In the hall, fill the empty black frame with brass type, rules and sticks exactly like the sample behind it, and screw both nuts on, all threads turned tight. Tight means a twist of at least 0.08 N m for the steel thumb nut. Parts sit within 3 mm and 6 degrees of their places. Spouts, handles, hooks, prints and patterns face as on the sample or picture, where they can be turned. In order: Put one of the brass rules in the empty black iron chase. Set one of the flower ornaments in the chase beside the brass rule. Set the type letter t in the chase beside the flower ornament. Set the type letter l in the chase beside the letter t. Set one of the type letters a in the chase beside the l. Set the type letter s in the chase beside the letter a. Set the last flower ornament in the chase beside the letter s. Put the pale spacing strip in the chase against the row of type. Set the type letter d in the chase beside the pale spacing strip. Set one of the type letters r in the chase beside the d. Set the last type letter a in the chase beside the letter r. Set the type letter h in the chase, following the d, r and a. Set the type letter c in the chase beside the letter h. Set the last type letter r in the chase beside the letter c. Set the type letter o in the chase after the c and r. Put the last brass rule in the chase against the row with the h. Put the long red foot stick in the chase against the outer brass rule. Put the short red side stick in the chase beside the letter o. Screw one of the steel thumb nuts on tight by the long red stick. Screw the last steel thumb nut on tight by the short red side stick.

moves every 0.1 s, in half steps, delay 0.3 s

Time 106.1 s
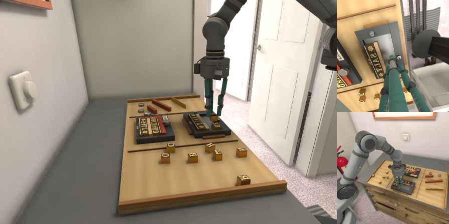C522 R538575441500600500579500561031e577459427

hold
R498498499500502500500
R497500498500504500500
R498508499
R500516500
R500522500
R500524500
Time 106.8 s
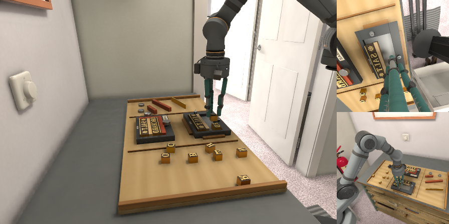C522 R538575441500600500580500560031e576459427

R501520498
R501514498
R502508497
R500504496
hold
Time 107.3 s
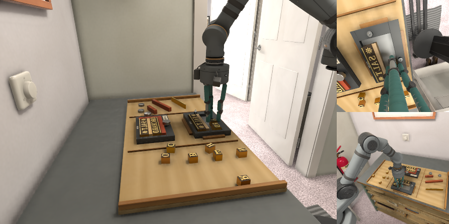C522 R538581441500600500580500560031e573462428

hold
hold
R500502500500500500510
R500502500500500500505
hold
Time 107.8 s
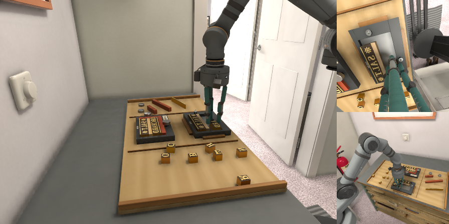C522 R538582440500600500580500560031e573463427

hold
R500492500
R501482498
R496472486500496500500
R491468467500490500500
